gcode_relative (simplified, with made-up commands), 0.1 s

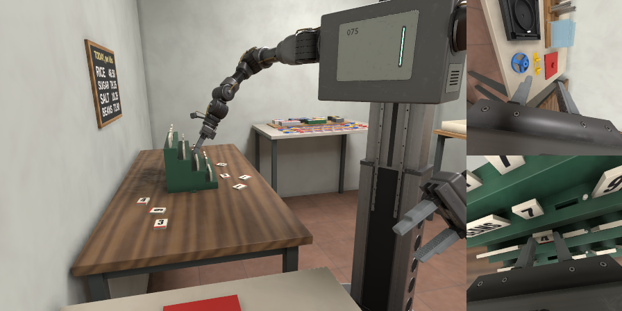R 328 -666 123, 51 -18 -84, -51 -85 -13, 35. L 491 265 150, 72 -39 -57, 34 -50 79, 47. Base. Camera 983 407 419, -61 -75 -25, -77 64 -4

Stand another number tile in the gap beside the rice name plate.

T1 G91 G1 X-1.3 Y1.1 Z-1.2 A-1.2 B-1.0 C0.3 S24.7
